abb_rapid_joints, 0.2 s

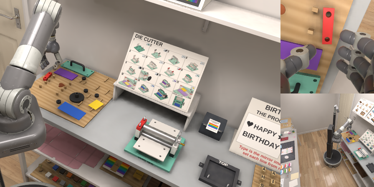R joints -47 49 27 81 -38 66 -80, 319 578 81, -6 -1 -100, -77 64 4, 38, tips 0 -31 176, 30 29 178, 0 30 178, -30 29 178. Torso joints 793. Camera 45 -854 1011, 45 66 -60, 88 -46 15
MoveAbsJ [-47.5,49.4,26.5,81.4,-38.3,65.8,-80.3], vmax, fine, tool0;
g_MoveTo 37.7;
Set_thumb [0.0,-31.5,175.7];
Set_index [30.3,29.2,178.0];
Set_middle [0.0,29.6,178.2];
Set_ring [-30.3,29.3,178.3];
Set_torso [793.0];

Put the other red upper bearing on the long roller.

MoveAbsJ [-47.3,50.2,26.3,81.7,-38.3,64.5,-79.9], vmax, fine, tool0;
g_MoveTo 37.4;
Set_thumb [0.0,-31.9,176.1];
Set_index [30.3,29.9,178.5];
Set_middle [0.0,29.4,178.3];
Set_ring [-30.3,28.9,177.8];
